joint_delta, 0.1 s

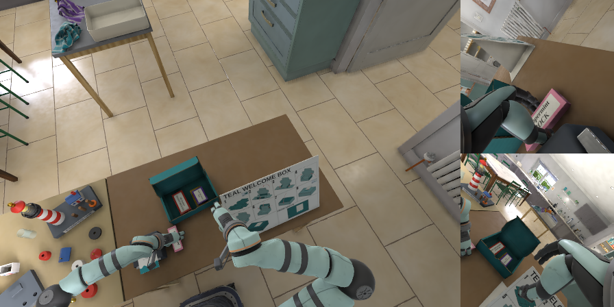R joints 101 103 -49 134 121 -89 78, 420 -243 1132, 13 3 -99, 97 20 14, 52, tips 13 7 104, 17 72 105, 3 72 105. L joints 82 40 -79 102 85 -55 9, 478 -22 798, 15 9 -99, -10 99 7, 42, tips 13 -12 105, 18 -66 105, 4 -66 105. Torso joints 181. Base. Camera 263 -248 1878, 44 -11 -89, -32 -95 -4

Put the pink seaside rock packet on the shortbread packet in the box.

Rt500500500i500500500m500500500 L500500500500500500500481t500496500i500505500m500505500 B500500500
